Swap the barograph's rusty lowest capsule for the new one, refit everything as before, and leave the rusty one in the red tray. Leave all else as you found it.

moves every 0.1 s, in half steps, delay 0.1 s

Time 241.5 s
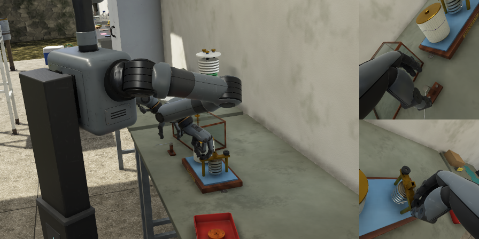C520 R514676639500600499588500452017t516528624i525562624m506561625r486543556e533594579 L478684716500600500401500516065t517494624i527413625m506413624r484413621e376601703

R503496500500494500500t500499500i500500499m500500499r500499501
R500496500500490500500t500499500i500501499m500501499
R499494501500482500500t500499500i500502500m500502500
R497492500500466500500t500498500i500502500m500502500
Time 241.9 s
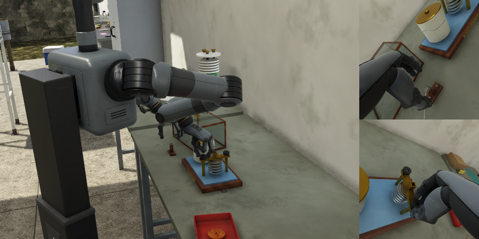C520 R514676639500600499591500458021t516525624i525563624m506562624r487542557e533594579 L478684716500600500401500516065t517494624i527413625m506413624r484413621e376601703

R497490500500448500500t500495500i500505501m500507500r500500501e515468481
R497488500500424500500t500497500i500505501m500507500r500499505e520452469
R499490499501404501500t500499499i500504500r500499505e523442451
R497496497501394501500t500501500i500502500m500502500r500499506e521438441
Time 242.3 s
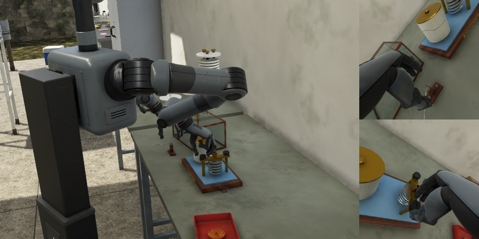C520 R514674640500600499600500504030t516522624i525568625m506569624r487541560e536587575 L478684716500600500401500516065t517494624i527413625m506413624r484413621e376601703

R497498497500392500500i500502500r500499505
R500500497500392500500i500501500e511446429
R500500497501392501500r500500502
R500500500500392503500r500500501
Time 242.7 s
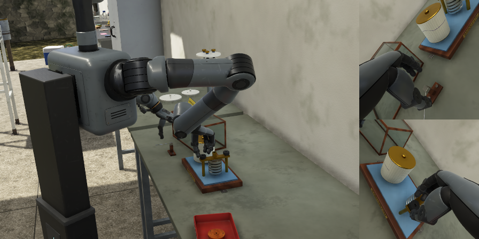C520 R514673639501600500565499576031t516523624i526570625m506570624r487540566e540574561 L478684716500600500401500516065t517494624i527413625m506413624r484413621e376601703

R501500499500392503500e497462459
R501500499501390501500
R501500499501392501500
R503500500499392501500
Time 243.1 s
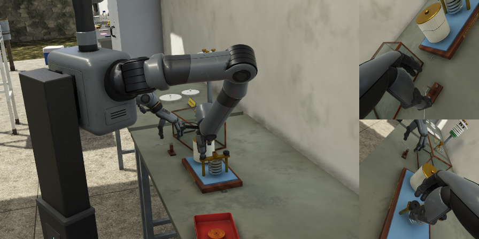C520 R514673639501600501488499599031t516523624i526570624m506570624r487540566e540566552 L478684716500600500401500516065t517494624i527413625m506413624r484413621e376601703

R503500500499392501500t500501500
R504500501499392501500
R503500503499392501500
R502498504499392501500
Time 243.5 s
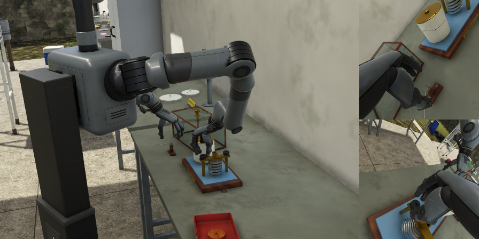C520 R514673638501600501419500559030t516523624i526570624m506570624r487540566e540565560 L478684716500600501401500516065t517494624i527413625m506413624r484413621e376601703

R501498501499392501500
R500498503499392499500
R499500504499392499500
R499500504499392499500
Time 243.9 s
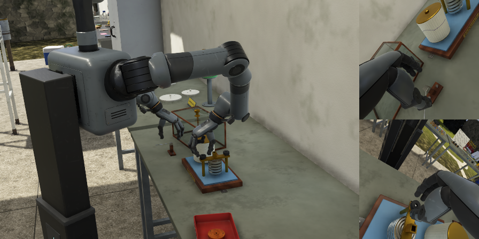C520 R514673638500600501402500480030t517524624i526570624m506570624r487540566e537568578 L478684716500600501401500516065t517494624i527413625m506413624r484413621e376601703

R499498504497392500500
R499498504497392500500
R499500504500392500500e464500557
R497500503500392500500
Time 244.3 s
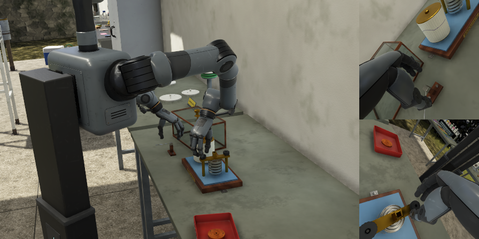C520 R514673638499600500448499415030t517524624i526570624m506570624r487540566e529569595 L478684716500600500401500516065t517494624i527413625m506413624r484413621e376601703

R497500503500392497500
R496500504500392497500
R496500504500392500500
R496504502500392500500
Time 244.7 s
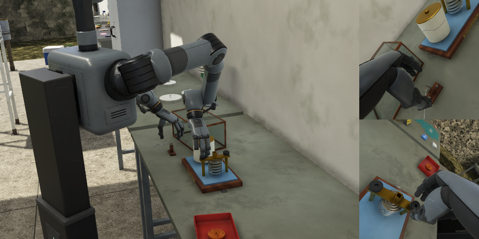C520 R514673639500600499527499404030t517524624i526570624m506570624r487540566e522565604 L478684716500600500401500516065t517494624i527413625m506413624r484413621e376601703

R496510502499392499500e469460523
R497514500499394499500e467458521
R497512500500402500500
R497506500500438500500
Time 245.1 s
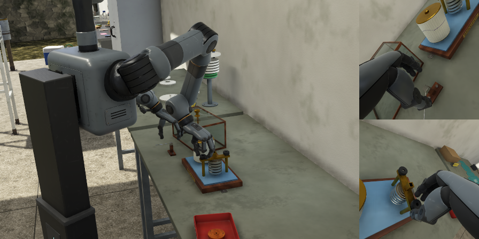C520 R514675639501600499589499454030t516524624i526570624m506570624r487540566e515556609 L478684716500600500401500516065t517494624i527413625m506413624r484413621e376601703

R499502499500480500500
hold
hold
R503500500t500504500i500498500m500498500
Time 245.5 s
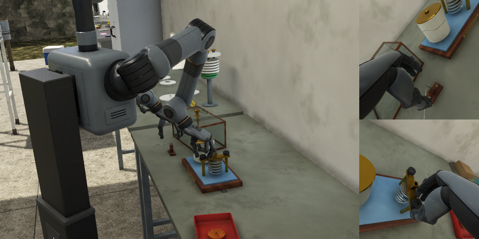C520 R514676639501600499596499471030t516524624i526570624m506570624r487540566e514553610 L478684716500600500401500516065t517494624i527413625m506413624r484413621e376601703

R503500500500502500500t500506500i500496500m500496500
R503500500500504500500t500506500i500496500m500496500
R501500499t500500499i500496500m500496500
Ri500496500m500495500
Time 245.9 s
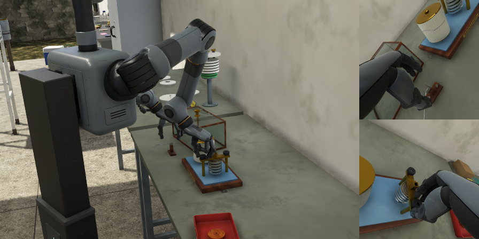C520 R514676639501600499595499469023t516526624i525566624m506566624r487540566e514553609 L478684716500600500401500516065t517494624i527413625m506413624r484413621e376601703

R501500499500504500500i500496500
R501500499500508500500i500495500m500495500
R501500499500512500500i500495500m500495500
R500500500500524500500i500501500m500495500
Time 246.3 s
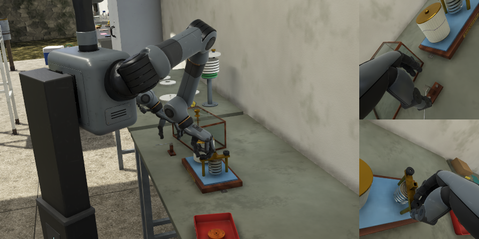C520 R514676639501600499594499465021t516524623i525562625m506561625r487540566e514554609 L478684716500600500401500516065t517494624i527413625m506413624r484413621e376601703

R499500499500542500500t501506499i500499499m500499499
R499500499500572500500t502514497i500495498m500496497r500500498
R500500500500596500500t502516497i499492498m500495497r500500497
R501500499500608500500t502515496m500494497
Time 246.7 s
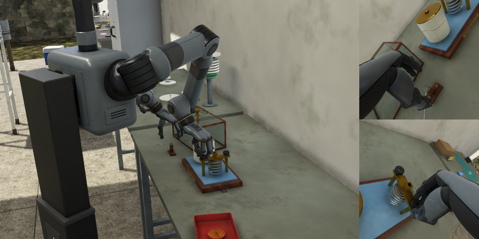C520 R514676639501600499571499429018t516526623i525561624m506560624r487540565e516558609 L478684716500600500401500516065t517494624i527413625m506413624r484413621e376601703

R501500499500610500500t502517496i499491497m500493497r500500497
R501500499500608500500t503518495i499490496m500492496r500500497
R501500499503610500500t503519494i499489496m500491496
R500500497503608500500r500500497e536526457
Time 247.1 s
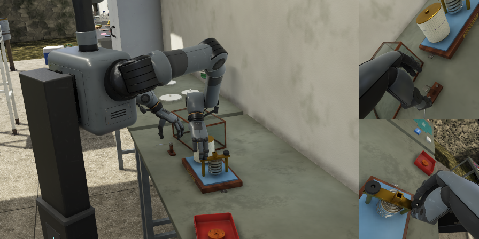C520 R514676638500600499496499400017t515527623i525561624m506560624r487540562e522569604 L478684716500600500401500516065t517494624i527413625m506413624r484413621e376601703

R499500499500608500500i499490497
R500500500500608500500
R500500500501610501500t504519495r500501498
R499500499503610500500e540500420
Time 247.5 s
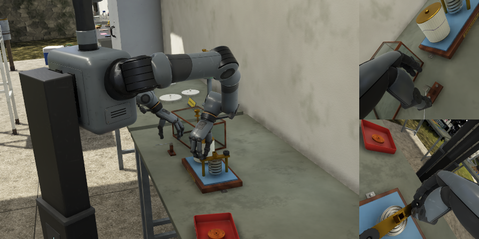C520 R514676639499600499424499435017t516528623i525561625m506560624r487540559e530574593 L478685716500600500401500516065t517494624i527413625m506413624r484413621e376601703

R499500499501610499500
R499500499500610500500i499489496r500501499
R500500500501608501500
R500500500503608500500
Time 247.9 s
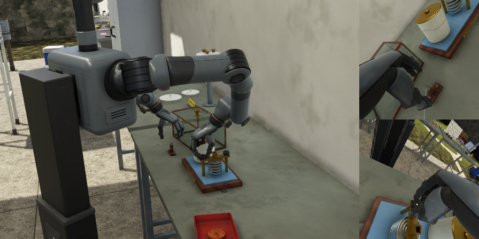C520 R513676639499600499401500513017t516527623i525561625m506560624r487542557e538573575 L478684716500600500401500516065t517494624i527413625m506413624r484413621e376601703

R500500500501610499500
R500500500501610499500
R500500500501610499500
R500498500501610499500
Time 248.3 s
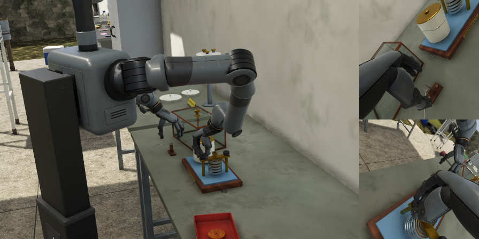C520 R514676639500600499442501582017t516527623i525561625m506560624r487542557e540570558 L478684716500600500401500516065t517494624i527413625m506413624r484413621e376601703

R499498501503610500500e498486493
R500498503503610497500
R500498500500608497500e501532511
R500498500500608497500
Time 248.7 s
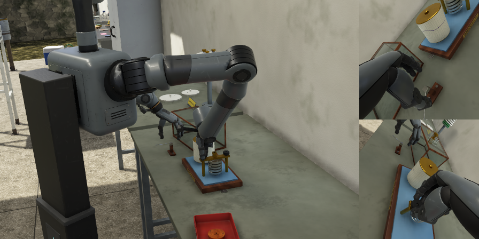C520 R514677639500600500522500598017t517527623i525561624m506559624r487542557e540567556 L478684716500600501401500516065t517494624i527413625m506413624r484413621e376601703

R500498500500610497500e498552547
R500498500500610497500
R500498500500608497500e488556567
R500498500500610497500e482556570
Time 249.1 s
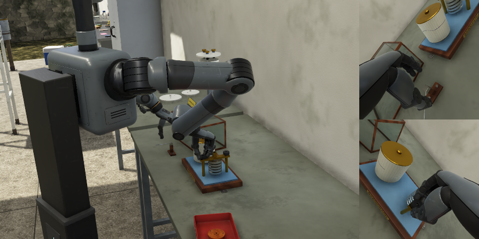C520 R514677639499600500587501550017t516527623i525561624m506560624r487542557e540578563 L478684716500600500401500516065t517494624i527413625m506413624r484413621e376601703

R500498500500610497500
R501498499499610499500e474558552
R501498499499602499500e474542549
R499498499499564499500
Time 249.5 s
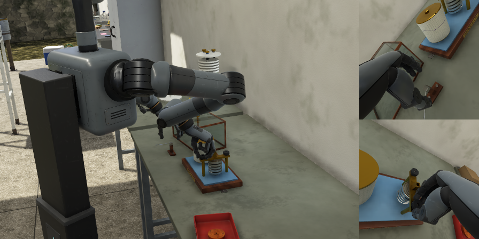C520 R514677639499600500595501470017t512527623i525560624m506560624r487542557e535591576 L478684716500600500401500516065t517494624i527413625m506413624r484413621e376601703

R499498501499522499500t509520494i499491497m500492497r500501499
hold
hold
Rt510520494
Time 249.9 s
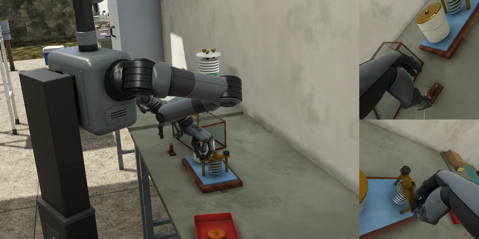C520 R514677639499600499588500453017t512527623i525561624m506560624r486543556e533594579 L478684716500600500401500516065t517494624i527413625m506413624r484413621e376601703

hold
R501498501
R501498501
hold
R501498501501502499500
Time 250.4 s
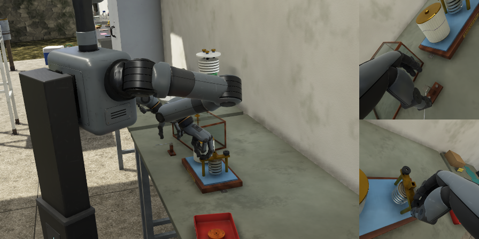C520 R514677639500600499588500453017t517527623i525561624m506561625r486543556e533594579 L478684716500600500401500516065t517494624i527413625m506413624r484413621e376601703

hold
hold
Rt503510498i500495499m500495498 L500520500t500496499i500503499m500506500r500505500
R501496501t499500500i500499500m500499500 L500536500t500491499i499509499m500511500r501511500
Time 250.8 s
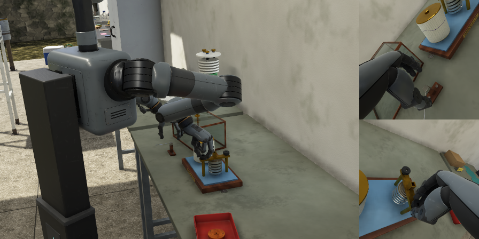C520 R514677639500600500588500453017t517527623i525561624m506561625r486543556e533594580 L478685716500600501401500516064t517494624i527413625m506413624r484413621e376601703

Rt500499500i500501500m500501500 L500536500t500489500i499511500m500512500r501512500
Rt500499500i500502500m500502500 L501526501t500488500i499512500m500511500r501512500
Rt501499500i500503500 L500514500t500491500i500505500m500505500r500505500
R500496500t501498500i500503500m500502500 Lt500498500i500505500m500504500r500504500
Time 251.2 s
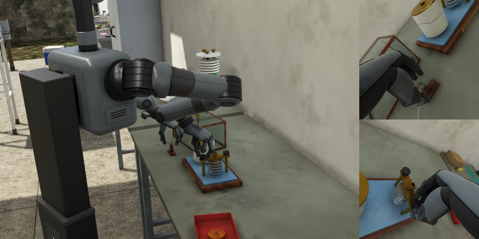C520 R514676639500600500588500453021t516525623i525562625m506563625r486543556e533594580 L478692716500600500401500516038t517481624i526426625m506427625r485427621e378605702

R501478499500498500500t501495500i501507500m500509499r500499504e507482495 Lt500498500
R507458493500490500500t500496500r500497506e514466488 Lt501500500i500501500m500501500
R524456476499462499500t500499500m500505500r500498507e525448458 Lt501494499i500503499m500502499
R543464461498434496500t500502500i500502500r500499506e530436425 Lt500499500i500501500m500501500
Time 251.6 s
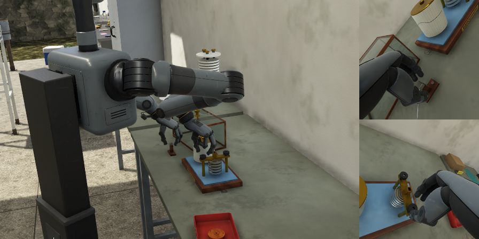C520 R516670639500600500591500459033t517521623i526569625m506571624r487541561e535590578 L478692716500600500401500516033t517478623i526429625m506429624r485429621e378605702

R556476451500416494500r500500504e526430400 Lt500496500i500503500m500501500
R560488446500410494500r500500503e517432375 Lt499502501i500498501m500499501
R560498446501408493500e501442360 Lt500501500i500499500
R560504446503408494500e483446349
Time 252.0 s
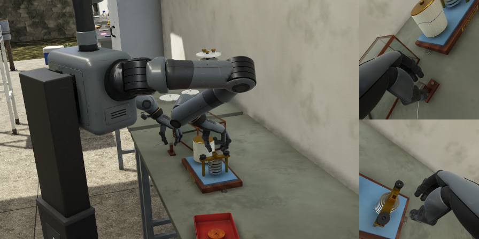C520 R528666628505600501598495521031t517523623i526570625m506571625r487540566e540575557 L478692716500600500401500516030t517476624i526430625m506430625r485429621e378605702

R558506448504408496500e465452354
R559510451505410494500e457460377
R545512457504430496500e462484414
R531510469501456499500e473500446
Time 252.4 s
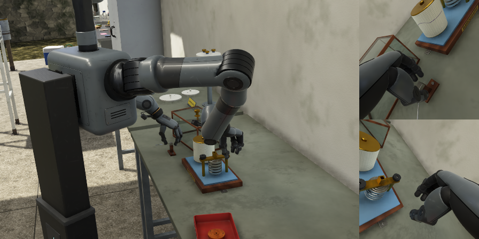C520 R541667617508599507562489577031t517523623i526570625m506571625r487540566e534565528 L478692716500600500401500516031t517477623i526429624m506429625r485429621e378605702

R526508480501468501500
R523506483503468500500
R523506483503466500500
R518508484501470501500
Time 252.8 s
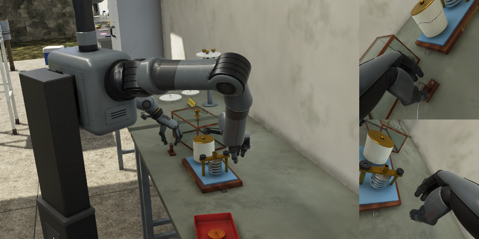C520 R546669613506599511539488591031t517523623i526570625m506571625r487540566e529565519 L478692716500600500401500516031t517477623i526429624m506429625r485429621e378605702

R516508485501476501500
R515506487500482500500
R514504488500484500500 L500500500
R512504492503482500500
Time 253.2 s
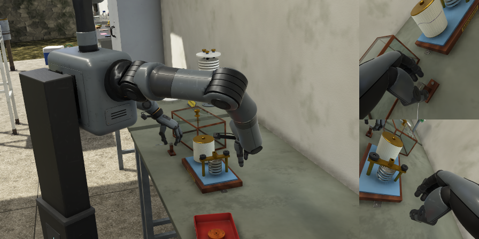C520 R550670609503599511523488597031t517523623i526570625m506571625r487540566e526573512 L478692716500600500401500516031t517477623i526429624m506429625r485429621e378605702

R512504492503482500500
R514504491503482500500
R514504491501482499500
R512506490501484499500
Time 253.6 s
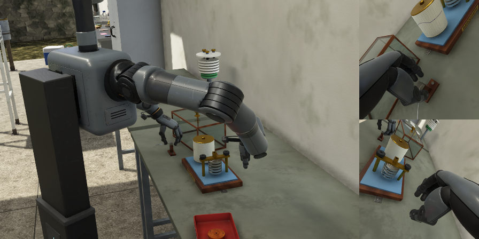C520 R552671607501599513509486599031t517523623i526570625m506571625r487540566e523580508 L478692716500600500401500516031t517477623i526429624m506429625r485429621e378605702

R512504490503484500500
R514508488501478501500
R520518483501468501500
R523522483503468500500
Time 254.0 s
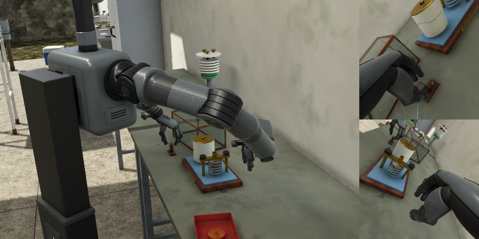C520 R555673604499599515493485599031t517523623i526570625m506571625r487540566e522585508 L478692716500600500401500516031t517477623i526429624m506429625r485429621e378605702

R514514491
R503504497500496500500
hold
hold
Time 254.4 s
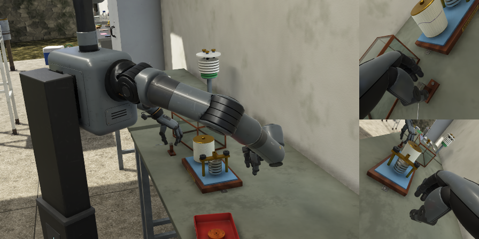C520 R558676602497599516482484597031t517523623i526570625m506571625r487540566e523590510 L479692716500600500401500516031t517477623i526429624m506429625r485429621e378605702

R500498500
hold
R504502498
hold
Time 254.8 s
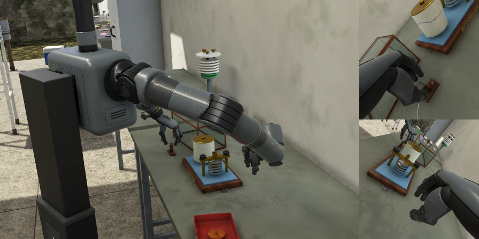C520 R558675602497599516482484597031t517523623i526570625m506571625r487540566e523589510 L478692716500600500401500516031t517477623i526429624m506429625r485429621e378605702

hold
hold
hold
Re507478504
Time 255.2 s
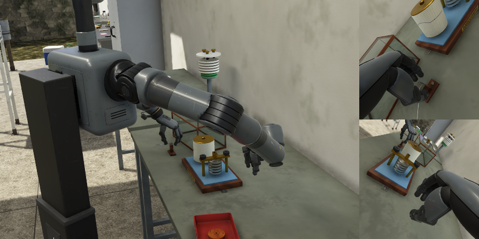C520 R558676602497599516482484597031t517523623i526570625m506571625r487540566e523590510 L478692716500600500401500516031t517477623i526429624m506429625r485429621e378605702

R499500499e515466511
Re515466513
Re513470512
Re513470515
